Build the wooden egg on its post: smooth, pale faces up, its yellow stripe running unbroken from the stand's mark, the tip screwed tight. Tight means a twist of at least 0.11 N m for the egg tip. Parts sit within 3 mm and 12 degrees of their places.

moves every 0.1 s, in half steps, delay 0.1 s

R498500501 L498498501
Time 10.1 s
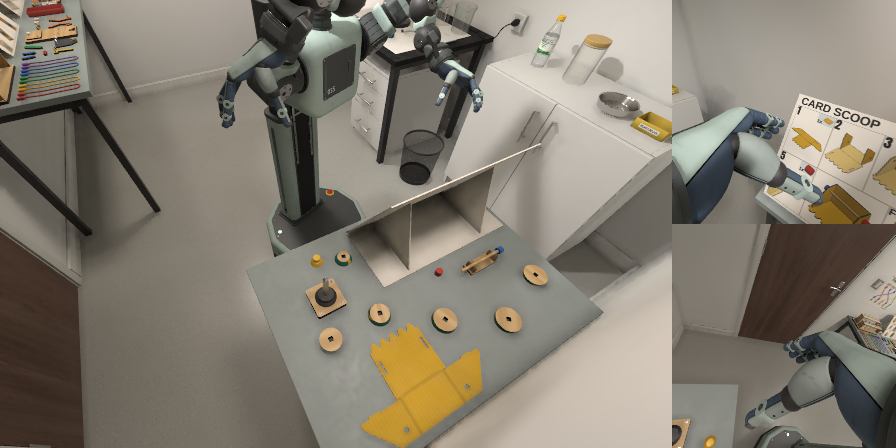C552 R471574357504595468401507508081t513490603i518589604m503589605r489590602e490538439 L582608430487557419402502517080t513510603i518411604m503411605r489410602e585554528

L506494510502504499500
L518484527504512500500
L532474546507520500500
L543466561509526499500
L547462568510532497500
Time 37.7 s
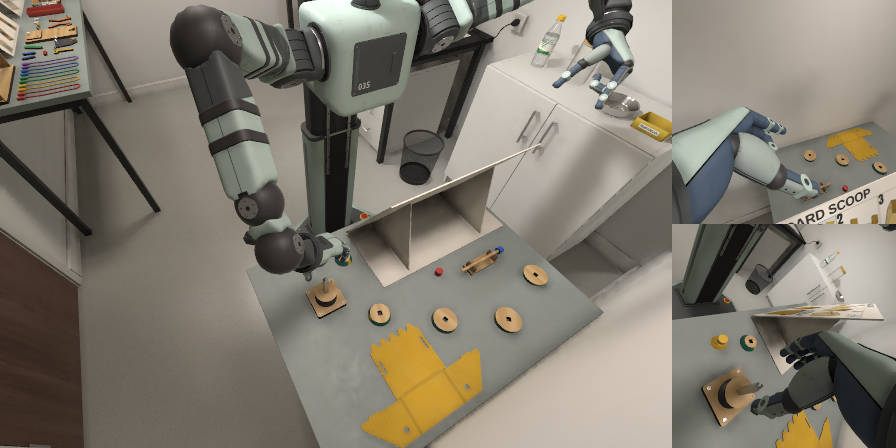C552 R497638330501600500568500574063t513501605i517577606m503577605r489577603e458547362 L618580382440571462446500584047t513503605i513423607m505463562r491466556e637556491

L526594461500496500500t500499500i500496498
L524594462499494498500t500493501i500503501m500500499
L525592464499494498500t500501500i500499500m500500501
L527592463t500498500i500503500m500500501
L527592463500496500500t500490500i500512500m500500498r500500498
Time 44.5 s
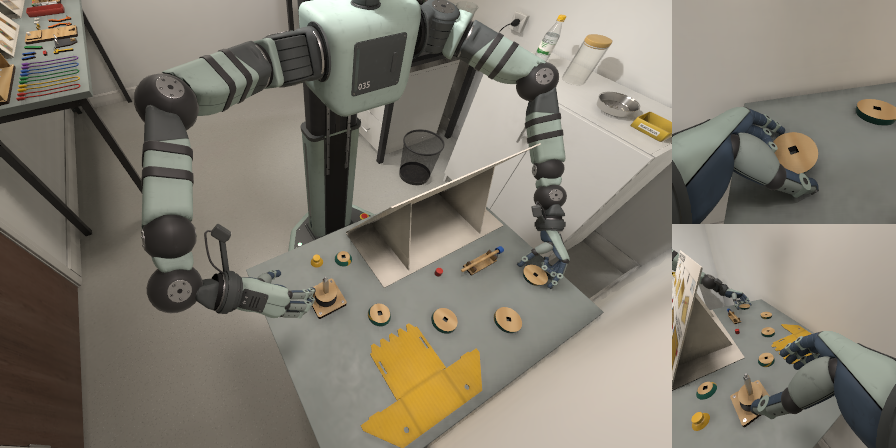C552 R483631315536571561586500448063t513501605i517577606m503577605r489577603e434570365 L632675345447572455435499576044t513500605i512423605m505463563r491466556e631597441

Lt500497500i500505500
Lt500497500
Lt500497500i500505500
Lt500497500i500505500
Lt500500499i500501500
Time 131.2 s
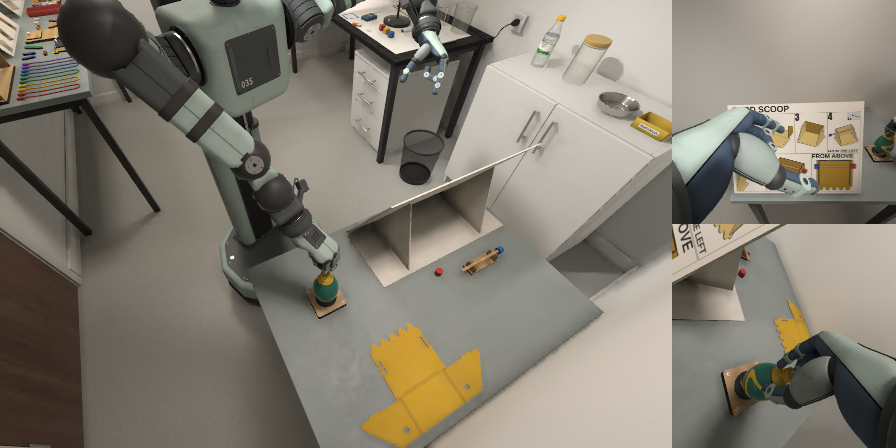C552 R496644334499600500586501449015t513520605i513559606m506537562r491534556e429542353 L551591422456571445422500562048t512502605i512419605m505464562r491467555e538563532

R478502467
R470502462
R502502445i498502500
R541502432i496501499
R539504456i495501499
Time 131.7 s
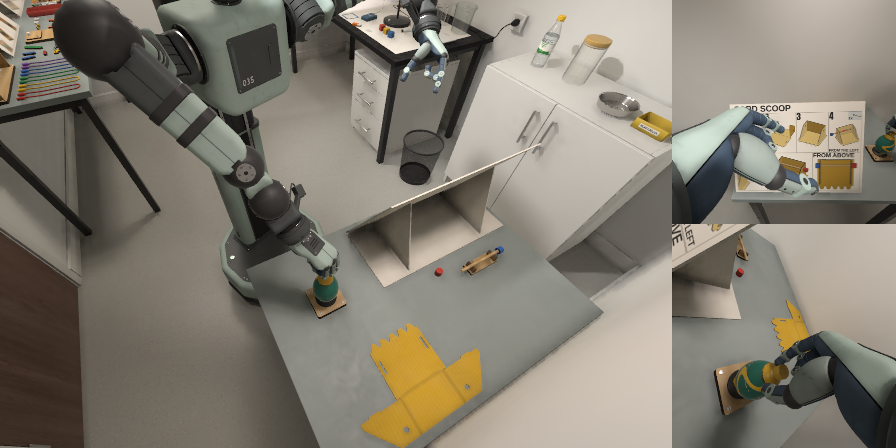C552 R499644325499600500587501450015t513520605i514559606m505537562r491534556e430545351 L551591423456571445422500562048t512502605i512419605m505464562r491467555e538563532

R524502514i498500500
R523496540
R526494545499500498500t504502500i500499500
R491494552t509504500
R452496549t512510500
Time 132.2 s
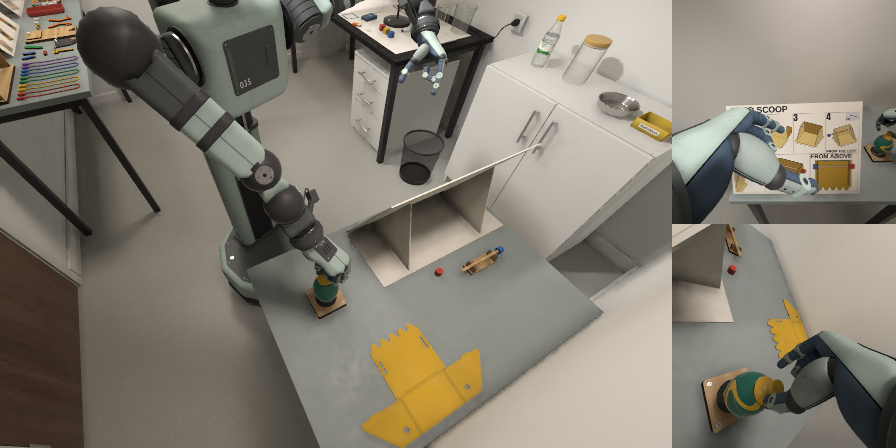C552 R503644331500600500586500449018t511517605i512559605m505537562r491534556e434544353 L551591422456571445422500562048t512502605i512419605m505464562r491467555e537563532

R445500514t503504500
R466500478t500501500
R473500467t498499500
R470502462
R503502447i497501500
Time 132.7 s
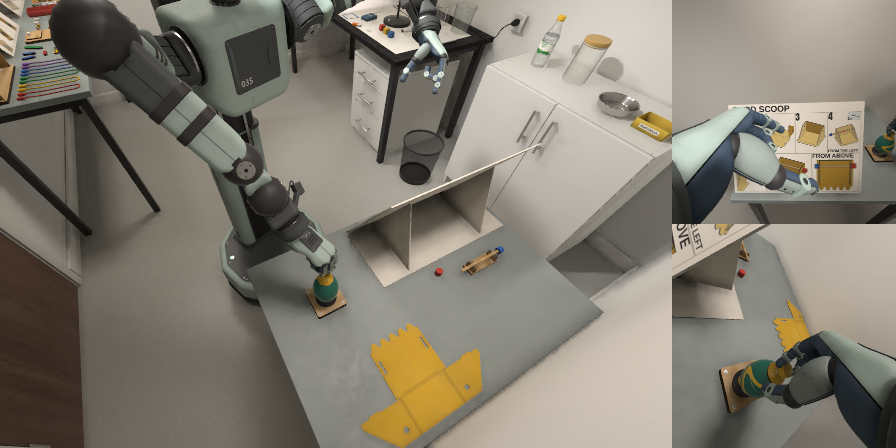C552 R496644332501600502587500451016t513520604i516560606m505537562r491534556e427542351 L552592423456571445422500562048t512502605i512419605m505464562r491467555e538563533

R540502434
R539504463i496497499
R525502515
R525496539t501502500i500499500
R527494542t504503500
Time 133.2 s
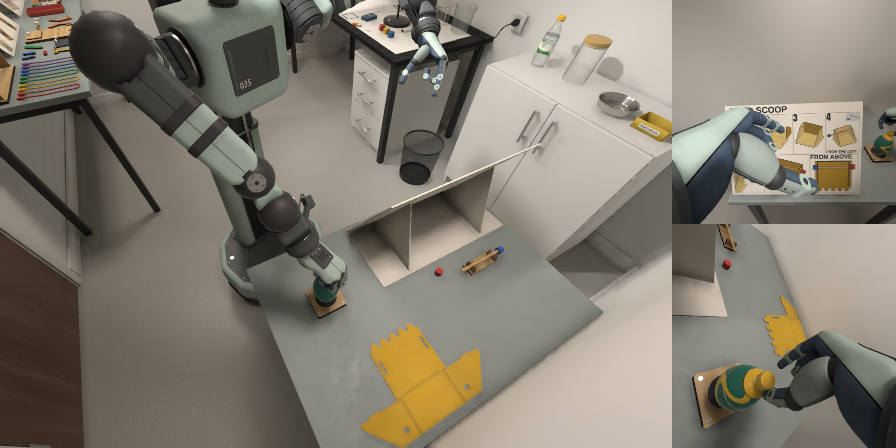C552 R502645326499600500586501449020t505516604i512559605m505537562r491534556e434545353 L551591421456571445422500563048t512502605i512419605m505464562r491467555e538563532

R492496549t510506500e494492501
R450496546t511511500e462482495
R445500514t503504500
R467500480t499500500
R472500468
